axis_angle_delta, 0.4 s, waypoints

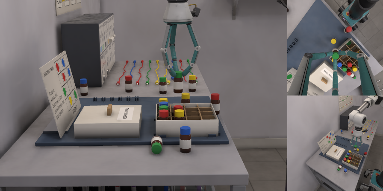R 435 95 148, 0 -1 -100, -32 95 0, 19, tips 0 -14 198, 14 9 199, -15 9 199. Base. Camera 412 1347 403, 10 -96 -25, -100 -9 -2

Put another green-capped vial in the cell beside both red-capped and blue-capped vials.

position: 0.0 7.7 -1.4; rotation: 0.92 -0.38 0.05 0.5; gripper: 0.4; thumb: 0.0 1.4 -0.5; index: -2.1 -1.1 -0.8; middle: 2.0 -1.1 -0.8
